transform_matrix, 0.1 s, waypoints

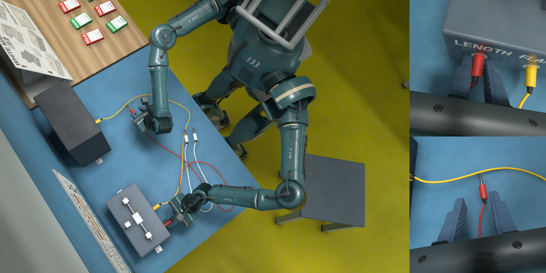R 512 -45 887, 24 -66 -71, -94 -34 0, 32. L 562 397 854, 67 14 -73, 21 -98 0, 17. Base. Camera 613 500 2227, -22 -25 -94, -90 41 10
right matrix: 0.240 -0.940 0.242 0.512 -0.668 -0.341 -0.661 -0.045 0.704 -0.003 -0.710 0.887; gripper: 0.032
left matrix: 0.716 0.206 0.667 0.562 0.148 -0.979 0.144 0.397 0.682 -0.005 -0.731 0.854; gripper: 0.017
base: 0.000 0.000 0.000

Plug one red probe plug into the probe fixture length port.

right matrix: 0.233 -0.941 0.243 0.515 -0.667 -0.337 -0.664 -0.064 0.708 -0.007 -0.707 0.860
left matrix: 0.712 0.206 0.672 0.562 0.145 -0.979 0.145 0.397 0.687 -0.006 -0.726 0.854; gripper: 0.032
base: 0.000 0.000 0.001
